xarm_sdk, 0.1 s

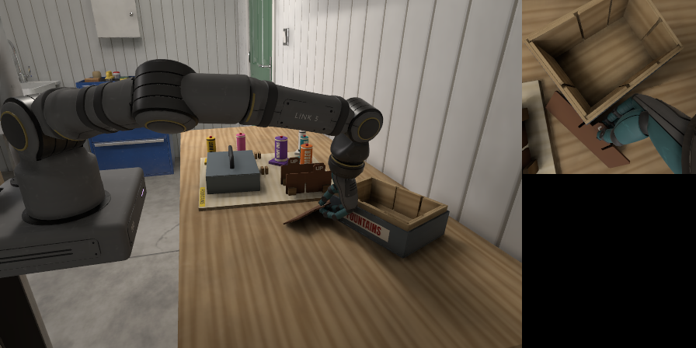R 572 -52 42, -32 68 -66, 33 -57 -75, 1, tips 13 31 105, 18 45 106, 3 45 106. Base. Camera 309 -610 370, 20 90 -39, 98 -22 -1
arm.set_servo_cartesian([572.5, -52.0, 42.2, -131.1, -2.7, 27.3])
arm.set_gripper_position(10)
arm.move_thumb(12.5, 31.3, 105.3)
arm.move_index(17.8, 45.0, 105.8)
arm.move_middle(3.4, 44.7, 105.9)
base.move(0.0, 0.0, 0.0)

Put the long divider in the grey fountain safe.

arm.set_servo_cartesian([569.6, -47.0, 57.5, -138.6, -3.3, 27.7])
arm.set_gripper_position(0)
arm.move_thumb(13.5, 42.3, 101.3)
arm.move_index(17.8, 42.0, 103.8)
arm.move_middle(3.4, 42.7, 103.9)
base.move(0.1, -0.1, 0.0)
